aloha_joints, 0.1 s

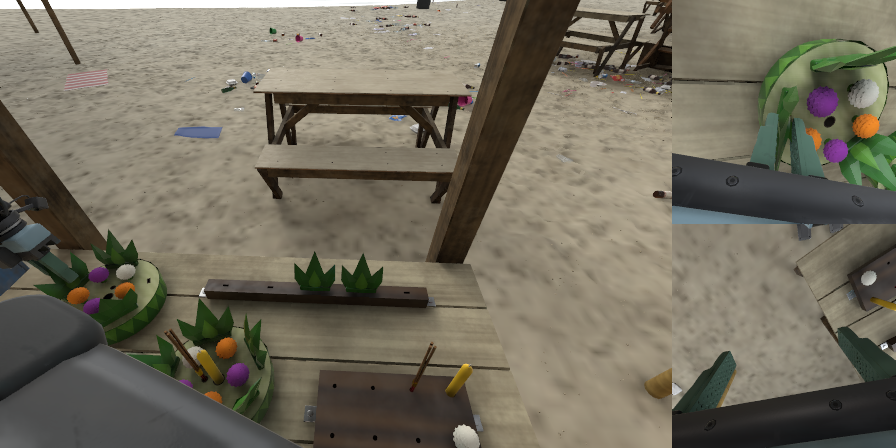R joints 8 118 31 129 -57 86 -132, 325 -327 336, 0 0 -100, 0 100 0, 110. L joints 119 98 -116 70 -68 79 -20, 284 694 85, 7 -29 -96, 22 -93 30, 15. Torso joints 465. Base. Head 23 42. Camera 153 32 570, 68 29 -67, 39 -92 0
[2.069, 1.712, -2.032, 1.215, -1.191, 1.373, -0.343, 0.13, 0.148, 2.063, 0.539, 2.243, -0.996, 1.504, -2.309, 1.00, 0.465, 0.000, 0.000, 0.000, 0.396, 0.734]

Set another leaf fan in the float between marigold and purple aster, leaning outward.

[2.068, 1.712, -2.034, 1.215, -1.190, 1.370, -0.344, 0.25, 0.148, 2.064, 0.540, 2.243, -0.996, 1.504, -2.309, 1.00, 0.465, 0.000, 0.000, 0.000, 0.396, 0.734]
